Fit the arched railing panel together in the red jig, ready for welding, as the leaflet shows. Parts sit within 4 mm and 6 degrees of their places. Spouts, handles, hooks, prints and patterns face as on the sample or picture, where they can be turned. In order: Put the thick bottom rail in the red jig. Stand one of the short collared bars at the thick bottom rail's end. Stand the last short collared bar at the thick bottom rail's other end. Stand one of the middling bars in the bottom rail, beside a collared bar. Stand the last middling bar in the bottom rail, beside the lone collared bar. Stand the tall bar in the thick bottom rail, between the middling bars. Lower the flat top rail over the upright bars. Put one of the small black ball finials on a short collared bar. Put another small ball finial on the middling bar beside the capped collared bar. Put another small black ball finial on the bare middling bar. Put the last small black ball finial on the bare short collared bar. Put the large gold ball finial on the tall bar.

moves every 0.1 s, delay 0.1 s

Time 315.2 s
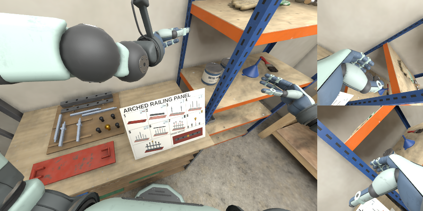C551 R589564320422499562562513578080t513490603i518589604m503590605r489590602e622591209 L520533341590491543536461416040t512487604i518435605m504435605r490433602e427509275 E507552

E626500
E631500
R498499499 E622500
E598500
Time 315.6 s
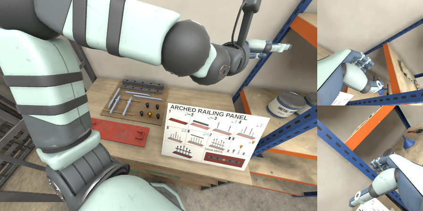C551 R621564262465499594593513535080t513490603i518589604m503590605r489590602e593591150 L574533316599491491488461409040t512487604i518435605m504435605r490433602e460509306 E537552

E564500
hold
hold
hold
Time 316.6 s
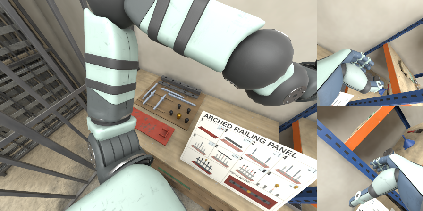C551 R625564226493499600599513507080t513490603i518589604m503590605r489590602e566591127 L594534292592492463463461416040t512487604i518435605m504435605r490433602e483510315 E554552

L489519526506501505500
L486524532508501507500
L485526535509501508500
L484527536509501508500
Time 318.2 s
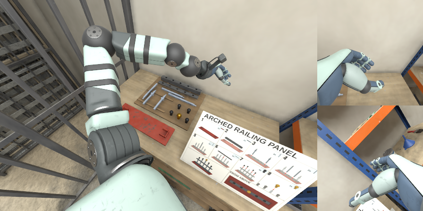C551 R625564226493499600599513507080t513490603i518589604m503590605r489590602e566591126 L571583351579553469467494406040t512487604i518435605m504435605r490433602e456542343 E554552

L485528536510501508500e497512504
L485528536510501508500e500511504
L486528535510501508500
L486528535510501508500
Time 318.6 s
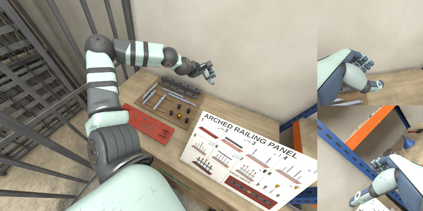C551 R625564226493499600599513507080t513490603i518589604m503590605r489590602e566591126 L565596368571566476465504406040t512487604i518435605m504435605r490433602e454548345 E554552

L485529535510500508500
L486528535509500508500
L486528535509501508500
L486528535510501509500
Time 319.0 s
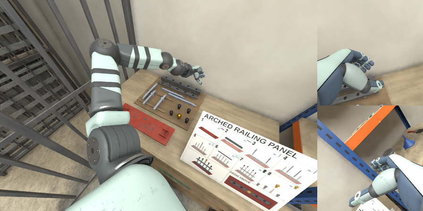C551 R625564226493499600599513507080t513490603i518589604m503590605r489590602e566591126 L559609384562578486463513408040t512487604i518435605m504435605r490433602e456551346 E554552

L486528535510501509500
L486528534510501508500
L485529534510501508500
L485529535509501508500
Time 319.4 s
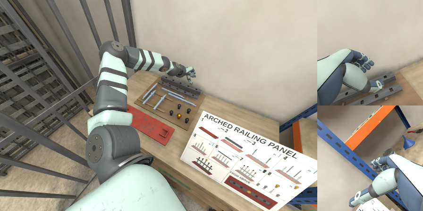C551 R625564226493499600599513507080t513490603i518589604m503590605r489590602e566591126 L552623401550586497459521412040t512487604i518434605m504435605r490433602e463554348 E554552

L485529535509501508500
L486529535510500508500
L486528534510500507500
L487524530509501507500
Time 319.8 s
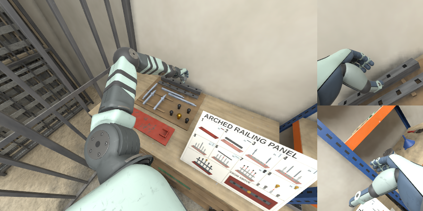C551 R625564226493499600599513507080t513490603i518589604m503590605r489590602e566591126 L546636417539592510454528416040t512487604i518434605m504435605r490433602e472561350 E554552

L489520526507501506500
L492514519505500504500
L495509511504500502500
L497504504502500501500
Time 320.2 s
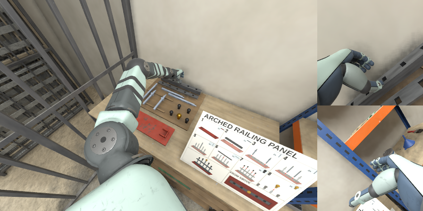C551 R625564226493499600599513507080t513490603i518589604m503590605r489590602e566591126 L541646429531593519450533420040t512487604i518434605m504435605r490433602e480571351 E554552

L498500500
hold
hold
hold
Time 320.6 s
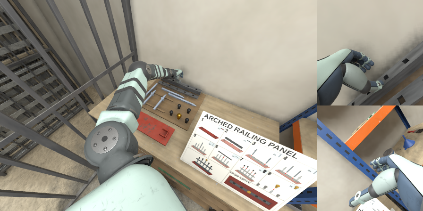C551 R625564226493499600599513507080t513490603i518589604m503590605r489590602e566592126 L541647430530593520449534421040t512487604i518434605m504435605r490433602e481573351 E554552

hold
L500499498
hold
L500498498
hold
L499499499
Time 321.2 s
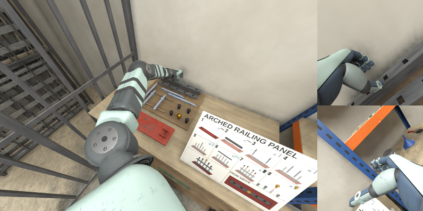C551 R625564226493499600599513507080t513490603i518589604m503590605r489590602e566592126 L541647430530593520449534421040t512487604i518434605m504435605r490433602e481573351 E554552

hold
L499500500
L501501501
L503504502501500500500
L504508503
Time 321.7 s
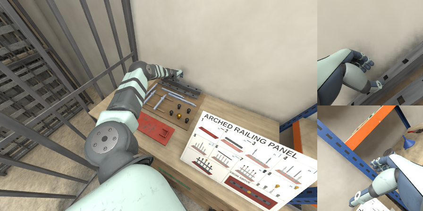C551 R625564226493499600599513507080t513490603i518589604m503590605r489590602e566592126 L541648430530593520449534420040t512487604i518434605m504435605r490433602e482574351 E554552

L504512502
L503515502
L502517502
L500517500
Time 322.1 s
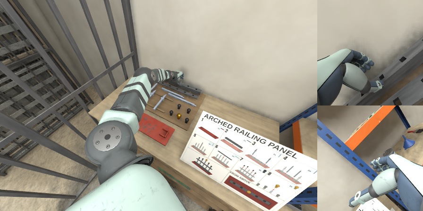C551 R625564226493499600599513507080t513490603i518589604m503590605r489590602e566591126 L543653432530593521449534421040t512487604i518434605m504435605r490433602e486581349 E554552

L499514499
L499510499
L500507498t500497500i500503500m500502500r500503500
L499504499t500495500i500505500m500504500r500505500
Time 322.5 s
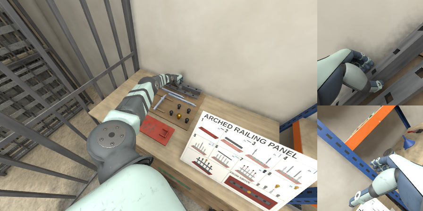C551 R625564226493499600599513507080t513490603i518589604m503590605r489590602e566592126 L544660432530593521449534421040t512487604i518434605m504435605r490433602e489590347 E554552

Lr500505500
Lt500496500i500505500m500504500r500505500
Lt500497500i500499500m500504500r500505500
Lt500497500i500499500m500504500r500505500
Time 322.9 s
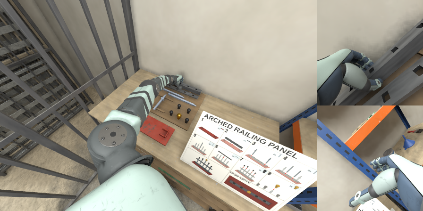C551 R625564226493499600599513507080t513490603i518589604m503590605r489590602e566592126 L544661432530593521449534421030t512482604i518439605m504439605r490440602e489593346 E554552

Lt500501500i500501500m500499500r500501500
Lt501493499i500505500m500501500r500502499
Lt501485497i500509498m500503499r500503499
Lt502480495i500511498m500505499
Li500511497
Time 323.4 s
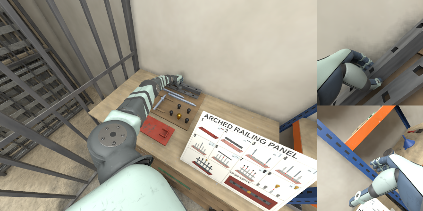C551 R625564226493499600599513507080t513490603i518589604m503590605r489590602e566592126 L544661432530593521449534421028t513481604i518440605m503440605r489440602e489593346 E554552

Lt501481495i499512497m500506498
Lm500507498
hold
hold
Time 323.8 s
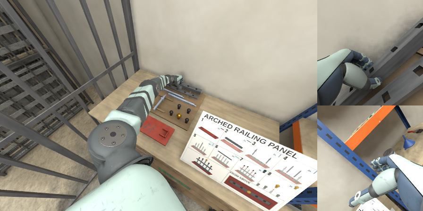C551 R625564226493499600599513507080t513490603i518589604m503590605r489590602e566592126 L544661432530593521449534421027t513480604i517440605m503441605r489440602e489593346 E554552

L499497498
L499494498
L498488497501501500500
L497482495501503499500
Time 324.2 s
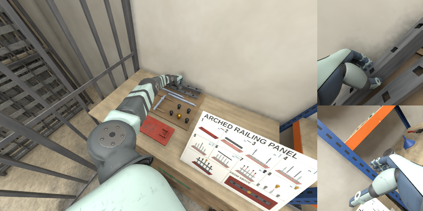C551 R625564226493499600599513507080t513490603i518589604m503590605r489590602e565591126 L543660431530593520449534421026t513480604i517441605m503442605r489441602e489591347 E554552

L495477490500506499500
L491475483500509499500
L486474475500513499500
L481477469499515500500e463470503
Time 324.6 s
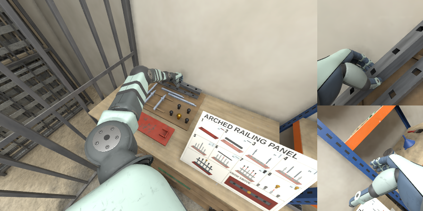C551 R625564226493499600599513507080t513490603i518589604m503590605r489590602e565592125 L540652426533593517441534427025t513480604i517442605m503442605r489442602e482578350 E554552

L477480465499515499500e459475500
L475483463499513499500
L473485462499511499500
L472488462499509499500
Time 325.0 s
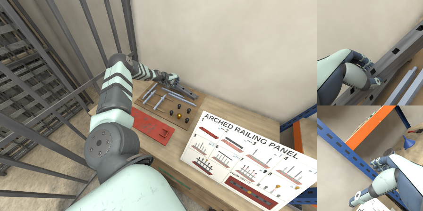C551 R625564226493499600599513507080t513490603i518589604m503590605r489590602e566591126 L530644411536593509428534440025t512480604i517442605m503442605r489442602e464565350 E554552

L471492462499507499500t501481494m500504499r500502500
L472494462499505500500
L472496462
L470498463498500501500e496475493
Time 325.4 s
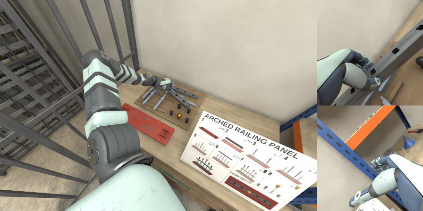C551 R625564226493499600599513507080t513490603i518589604m503590605r489590602e566591126 L518642395537593505423534446025t512480604i517442605m503442605r489442602e447559345 E554552

L467500464498498501500r501503499e512470497
L467501465498497502500e519474499
L467503465497495502500e513483498
L467504466497494502500e507490498
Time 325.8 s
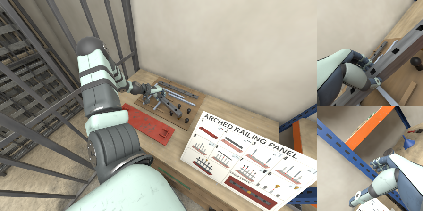C551 R625564226493499600599513507080t513490603i518589604m503590605r489590602e566591126 L503644380535594504424530442025t512480604i517442605m503442605r490442602e449548343 E554552

L467506466497492503500e507494500
L467508466497490505500e503499500
L468510467497489505500e497503500
L469511468497488505500
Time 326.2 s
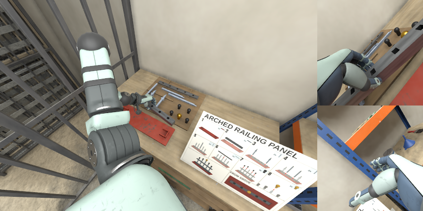C551 R625564226493499600599513507080t513490603i518589604m503590605r489590602e566591126 L488648365529596504432523431025t512480604i517442605m503442605r490442602e451545342 E554552

L472511471496488506500
L476510475496489505500
L483508482497492503500
L489505488498495503500
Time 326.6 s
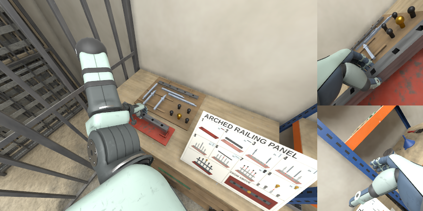C551 R625564226493499600599513507080t513490603i518589604m503590605r489590602e566591126 L476654354521598503444515419025t512480604i517442605m503442605r490442602e448549343 E554552

L494501493500497502500
hold
L499498499500500500500
hold
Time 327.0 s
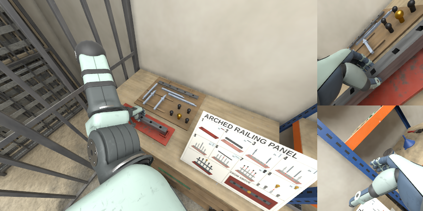C551 R625564226493499600599513507080t513490603i518589604m503590605r489590602e566591126 L474655352519598503447513416025t512480604i517442605m503442605r490442602e446551343 E554552

hold
L500498499500501499500
L500498499500501498500
L500499499500502497500
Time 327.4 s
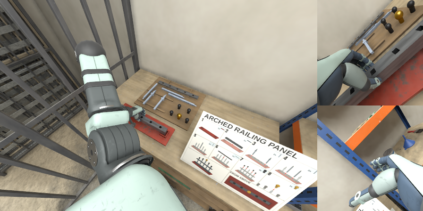C551 R625564226493499600599513507080t513490603i518589604m503590605r489590602e566591126 L474655352519598503446513417025t512480604i517442605m503442605r490442602e446551343 E554552

L501500500500502497500
L501502500501501498500
L500503499
L499503499
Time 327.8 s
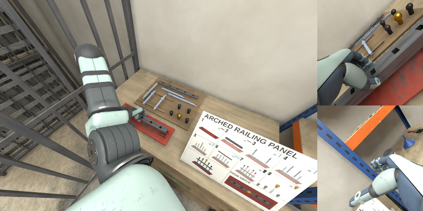C551 R625564226493499600599513507080t513490603i518589604m503590605r489590602e566591126 L475656352523597503445515418025t512480604i517442605m503442605r490442602e444553343 E554552

L499503498
L500503498
L500503499
L499503499
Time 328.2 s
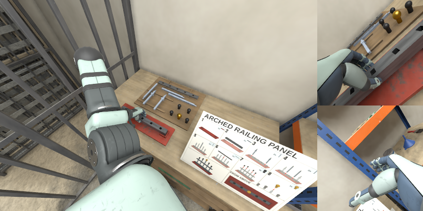C551 R625564226493499600599513507080t513490603i518589604m503590605r489590602e566591126 L475659352523597503445516418025t512480604i517442605m503442605r490442602e443556343 E554552

L499503499t500481494r499502500
L499502499
L499501499
hold
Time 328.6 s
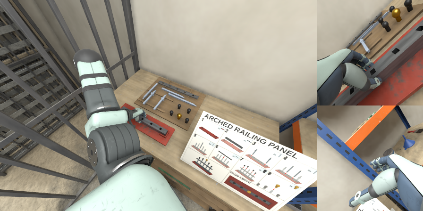C551 R625564226493499600599513507080t513490603i518589604m503590605r489590602e566591126 L475660352523597503445516418025t512480604i517442605m503442605r489442602e442558343 E554552

hold
L499500499t500484496i501509498
L499501499t500493499i500504500m500502500r500501500
Lt500501500i499500500m500499500r500499500
Li499499500
Lt500501500m500499500r500499500
Li500499500m500499500r500499500
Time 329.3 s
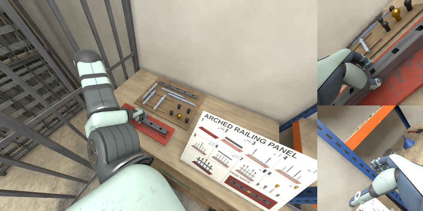C551 R625564226493499600599513507080t513490603i518589604m503590605r489590602e566591126 L475661352523597503445516418028t512481604i517440605m503441605r489441602e442558343 E554552

Lt500502500i500498500m500498500r500497500
L500499499t500506500i501494500m500494500r500493500
L500496499t500508500i501492500m500492500r500491500
L499492500i501494500r501493500
L499488500
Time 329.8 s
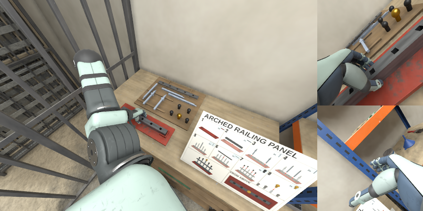C551 R625564226493499600599513507080t513490603i518589604m503590605r489590602e566591126 L475660352523597503445516418039t512486604i517435605m503435605r489435603e442557343 E554552

L500485500499500500500t501496500i500503500m501503500r501503500
L501482504498498499500t501493500i500505500m501505500r500505500
L502481508497495497500i500505500m500505500r500505500
L504483514496492495500t500495500i500505500m500505500r500506500
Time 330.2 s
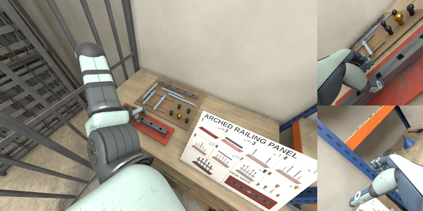C551 R625564226493499600599513507080t513490603i518589604m503590605r489590602e566591126 L475654353523597502446515417039t513486604i517434605m504435605r490434603e447551343 E554552

L505486519494490495500t500496500i500505500m500505500
L506489523492487495500t500496499m500501499e514481496
L506491523492485495500t500501500i500501500m500501500
L505492522492484496500t500499500i500502500m500501500
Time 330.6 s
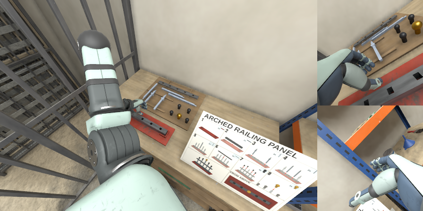C551 R625564226493499600599513507080t513490603i518589604m503590605r489590602e566591126 L478648361530595497460510409028t513481604i517440605m503440605r490440603e453542342 E554552

L504492520492483498500t500493499i500505499m500503500
L503494518492483500500t500500501i500501500m500501500
L502495516492483501500t500501500i500499500
L502496513493483503500
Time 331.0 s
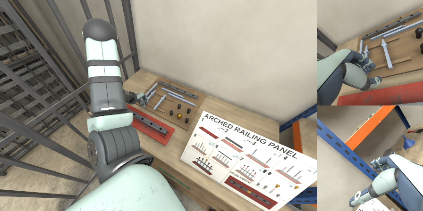C551 R625564226493499600599513507080t513490603i518589604m503590605r489590602e566591126 L480645370535594494484499401022t513477604i517444605m503442605r490440603e462535340 E554552

L502497511494483504500
L503499510495482505500
L503500510496482506500
L504500509496483507500
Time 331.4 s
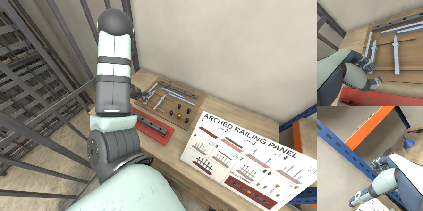C551 R625564226493499600599513507080t513490603i518589604m503590605r489590602e566591126 L482644376531595493511489401026t513480604i517441605m503441605r490440603e475530338 E554552

L506501508496483507500
L508502508497483507500
L509503509498483508500
L512504509499483509500
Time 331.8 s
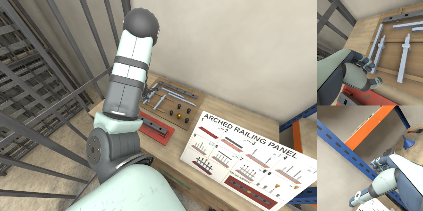C551 R625564226493499600599513507080t513490603i518589604m503590605r489590602e566591126 L484645380522597495537487408026t513480604i517441605m503441605r490440603e491530335 E554552

L516504510500483509500
L521505513500483508500
L524505514500483508500
L525504514500485507500
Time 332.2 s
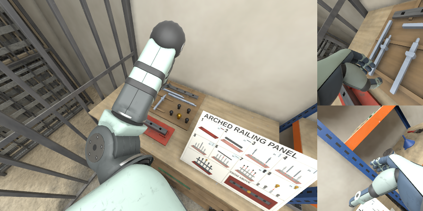C551 R625564226493499600599513507080t513490603i518589604m503590605r489590602e566591126 L492647385510599498561492421026t513480604i517441605m503441605r490440603e507536332 E554552

L524504513501487505500
L518503510501491504500
L511502506500494503500
L505501503
